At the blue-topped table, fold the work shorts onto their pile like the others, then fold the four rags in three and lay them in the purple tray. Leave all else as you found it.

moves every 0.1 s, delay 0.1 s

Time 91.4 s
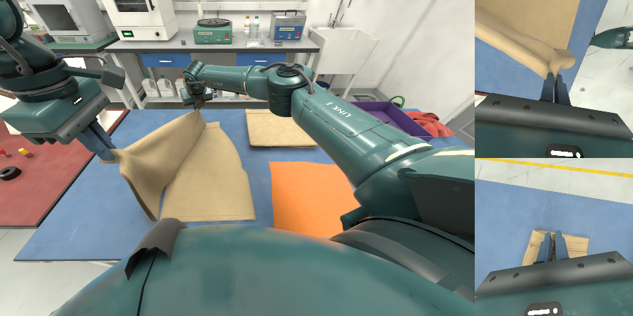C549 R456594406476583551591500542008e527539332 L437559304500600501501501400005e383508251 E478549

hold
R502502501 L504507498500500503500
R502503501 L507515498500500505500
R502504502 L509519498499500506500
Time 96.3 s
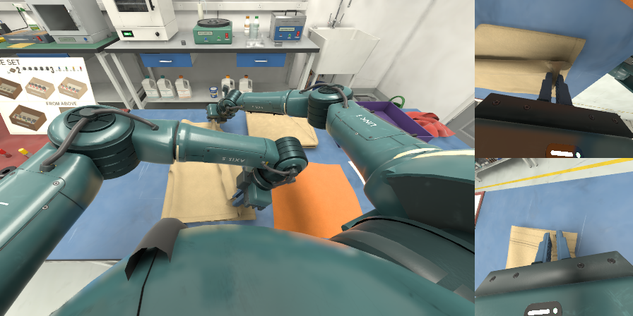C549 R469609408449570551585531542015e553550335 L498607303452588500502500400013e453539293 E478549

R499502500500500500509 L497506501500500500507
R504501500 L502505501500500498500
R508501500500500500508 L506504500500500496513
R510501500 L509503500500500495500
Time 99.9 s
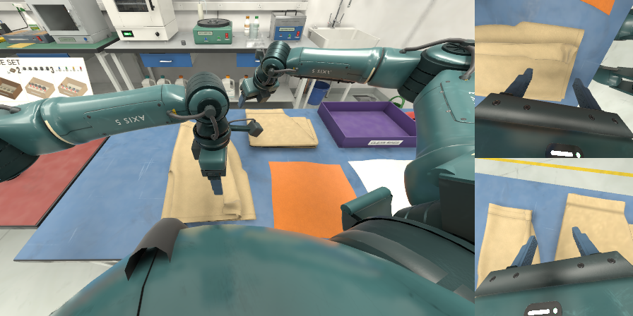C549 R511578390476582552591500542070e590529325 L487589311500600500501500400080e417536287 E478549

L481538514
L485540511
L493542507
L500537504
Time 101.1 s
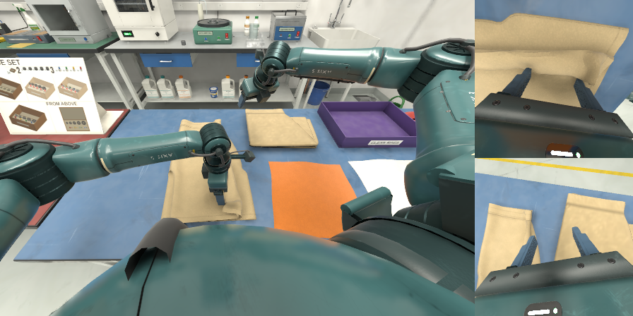C549 R511578390476582552591500542070e590529325 L488616317500600500501500400085e419551287 E478549

L514500501
L514500502
L514500502
L514500502
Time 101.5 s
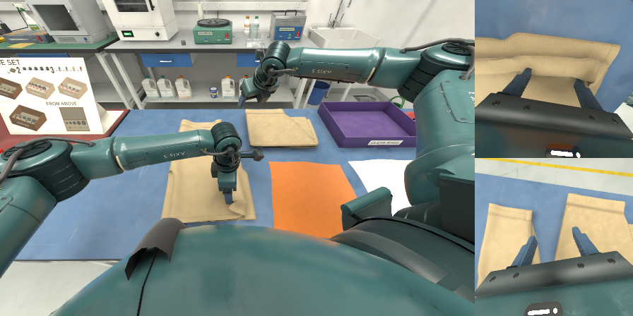C549 R511578390476582552591500542070e590529325 L494616318500600500501500400085e425551289 E478549

L514500501
L514500502
L515500502
L514500502
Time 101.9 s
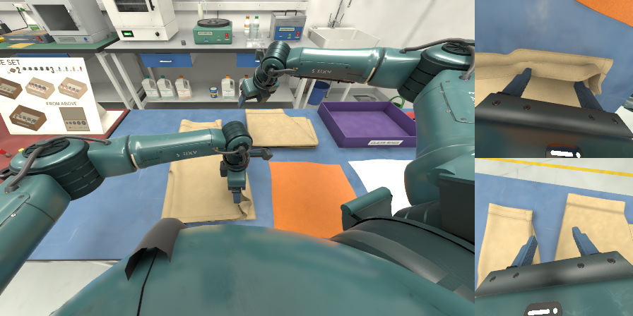C549 R511578390476582552591500542070e590529325 L500616319500600500501500400085e430552290 E478549

L514500501
L511500501
hold
hold
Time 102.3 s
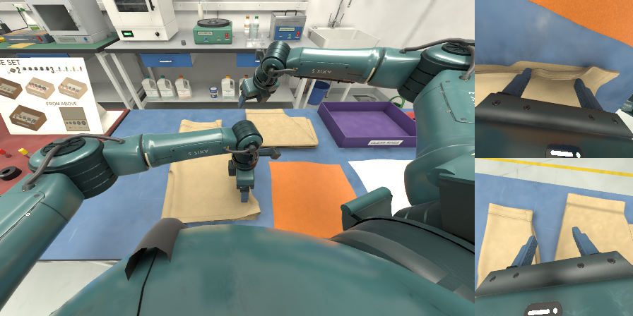C549 R511578390476582552591500542070e590529325 L505616320500600500501500400085e436552291 E478549

L500500500
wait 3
L501500500
L507500501500500498500
L513500502500500497500
L516500502500500496500
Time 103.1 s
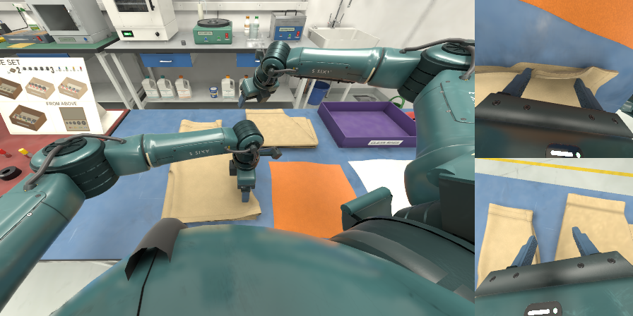C549 R511578390476582552591500542070e590529325 L506616320501600500501500400085e437552291 E478549

L516500502500500496500
L516500501500500497500
L516498502500500497500
L517488503500500495500
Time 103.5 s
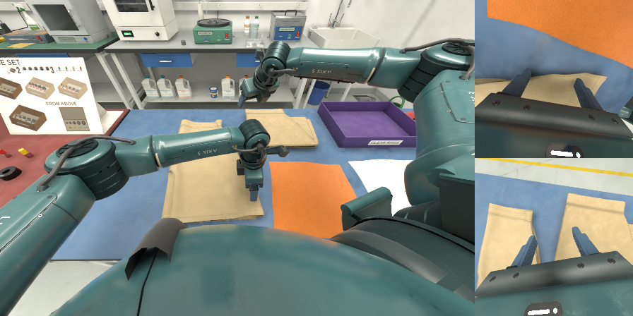C549 R511578390476582552591500542070e590529325 L513616320506600500501500400085e441553291 E478549

L514477505500500495500
L505471506500500498500
L495471507500500501500
L490471508500500503500
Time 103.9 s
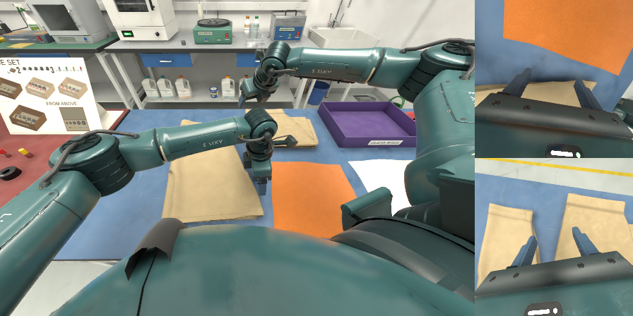C549 R511578390476582552591500542070e590529325 L518608322511599500501500400085e443550292 E478549

L490471509500500503500
L491471508500500503500
L490473508500500503500
L494483505
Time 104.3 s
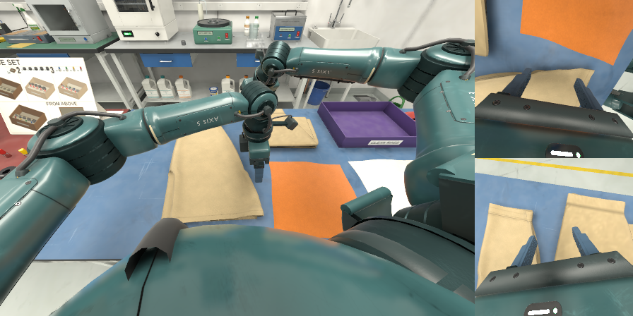C549 R511578390476582552591500542070e590529325 L514595326507600500501500400085e443543293 E478549

L498495502500500501500
L500500500
hold
R498501500499500500490 L497500500500500500497
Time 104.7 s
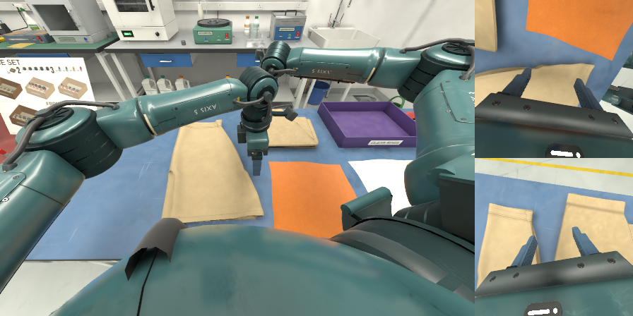C549 R511578390476582552591500542070e590529325 L512591327505600500501500400085e443540293 E478549

R489506504499501500500 L483497499500500501500e485502499
R478512508499503500486 L468495499
R472515509498503499500 L460494499500500501500
R473515509498503499489 L459493499500500501497
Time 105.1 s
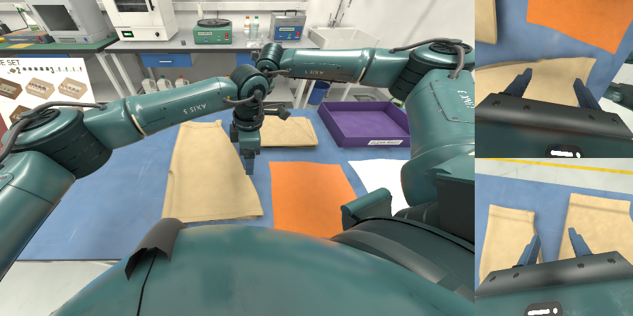C549 R508580391477583551591500541056e584530328 L507590327504600500501500400082e436540292 E478549

R474515509499503499500 L460493498
R473515510499504499488 L460494498500500501500
R473515510498504500500 L460494499
R473515509498503500488 L460493499499500502495
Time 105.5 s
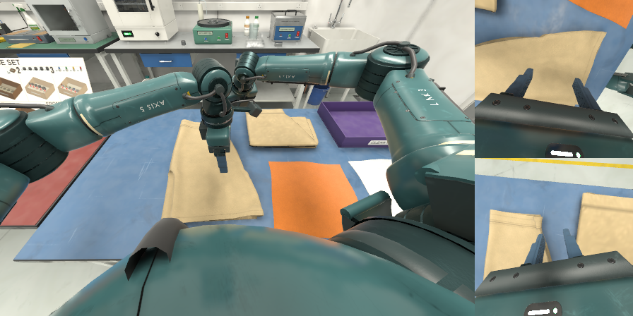C549 R497586395481585550593500537036e571532333 L490587326504600501501500400079e421539289 E478549

R474514509499503500500 L460493499
R473514510499503499489 L460493498500500501500
R473514510499503499500 L460494498500500501500
R473514509499503499489 L460494498500500502496
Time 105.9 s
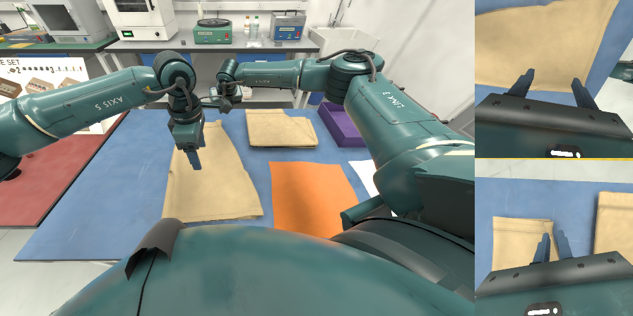C549 R484594400484586548595500531011e556535335 L471584325502600500501500400074e408538284 E478549

R473514509499503500500 L460493499
R474515509499503500500 L461493499
R481517507 L464496499
R488519505 L468499499
